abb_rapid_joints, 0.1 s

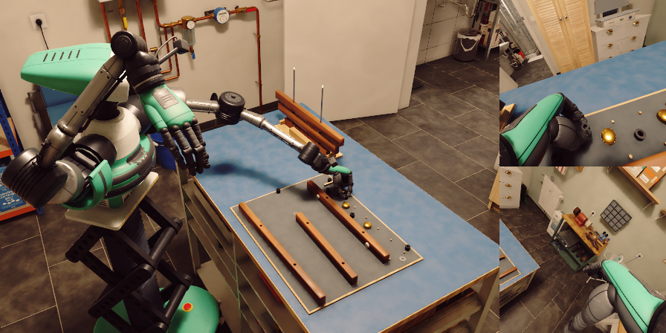R joints 151 49 -96 80 -92 113 -130, 431 -321 594, 0 0 -100, 88 -48 0, 96, tips 15 -12 123, 21 106 124, 4 106 125, -13 107 122, -28 104 102. L joints 74 39 -87 58 43 -46 97, 700 327 24, 29 -24 -92, -65 -76 0, 3, tips 15 -34 125, 16 -59 126, 6 -44 68, -10 -40 60, -21 -40 54. Torso joints 307. Base. Camera 797 -997 1096, -26 77 -58, 95 29 -5
T_ROB_R: MoveAbsJ [151.1,49.4,-95.8,79.7,-92.1,113.1,-130.1], vmax, fine, tool0;
T_ROB_R: g_MoveTo 96.0;
T_ROB_R: Set_thumb [15.0,-12.0,123.1];
T_ROB_R: Set_index [21.1,105.6,124.2];
T_ROB_R: Set_middle [4.0,106.3,125.3];
T_ROB_R: Set_ring [-12.5,106.7,121.6];
T_ROB_R: Set_little [-28.1,104.4,102.2];
T_ROB_L: MoveAbsJ [73.7,38.9,-87.3,57.6,43.0,-46.3,97.2], vmax, fine, tool0;
T_ROB_L: g_MoveTo 3.1;
T_ROB_L: Set_thumb [14.9,-33.5,124.7];
T_ROB_L: Set_index [15.6,-59.2,125.8];
T_ROB_L: Set_middle [6.4,-44.1,68.1];
T_ROB_L: Set_ring [-9.6,-40.2,59.7];
T_ROB_L: Set_little [-21.2,-39.7,54.2];
Set_torso [307.4];
Set_base [0.0,0.0,0.0];

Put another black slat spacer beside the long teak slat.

T_ROB_R: MoveAbsJ [151.1,49.5,-95.8,79.8,-92.1,113.2,-130.1], vmax, fine, tool0;
T_ROB_L: MoveAbsJ [74.5,40.4,-86.7,59.9,43.4,-47.8,96.7], vmax, fine, tool0;
T_ROB_L: g_MoveTo 0.0;
T_ROB_L: Set_thumb [15.9,-38.6,122.7];
T_ROB_L: Set_index [16.6,-54.2,123.8];
T_ROB_L: Set_middle [6.3,-44.0,66.8];
T_ROB_L: Set_ring [-9.7,-41.0,59.6];
T_ROB_L: Set_little [-20.9,-40.8,53.8];
Set_base [0.1,0.0,0.0];
